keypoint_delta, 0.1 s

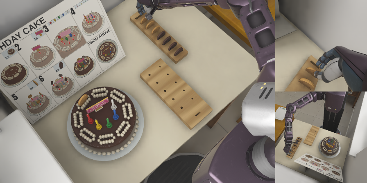R 21 927 724, -1 100 1, -64 -2 77, 13, tips 13 26 104, 20 53 105, 6 52 105, -8 33 55, -18 33 50. Base. Camera 991, -1 92 40, 100 1 0

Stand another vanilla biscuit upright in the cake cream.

R500517500503499498498499505t500500500i500499500m500500500r500500500l500500500 B500500500
